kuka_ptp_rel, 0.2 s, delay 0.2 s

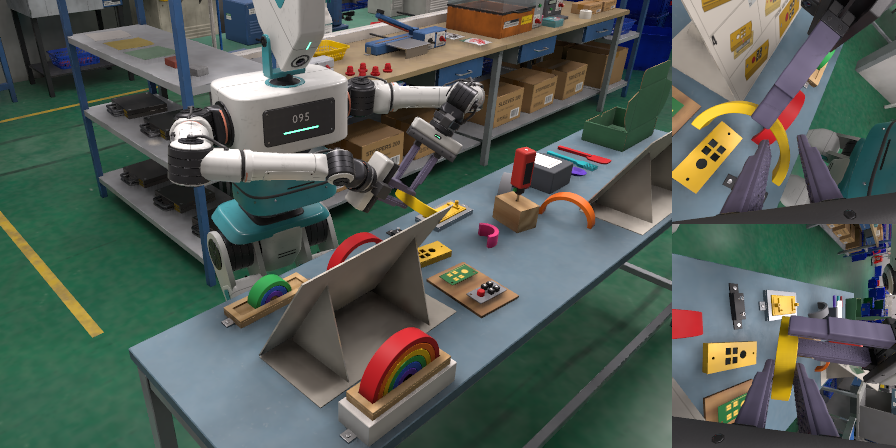R joints 101 24 -101 99 -42 36 52, 407 139 198, -14 82 -56, 11 58 81, 25. L joints 83 66 -66 117 121 -83 15, 363 162 200, -10 -56 -82, -59 -63 50, 35. Torso joints 307. Base. Camera 1403 -676 865, -74 46 -50, 53 85 0

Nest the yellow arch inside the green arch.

R: PTP_REL {A1 1.88, A2 2.75, A3 0.27, A4 2.19, A5 -1.72, A6 2.99, A7 -2.14}
R: GRIP(16.7)
L: PTP_REL {A1 3.81, A2 1.73, A3 -1.85, A4 -4.02, A5 0.40, A6 -3.68, A7 -1.84}
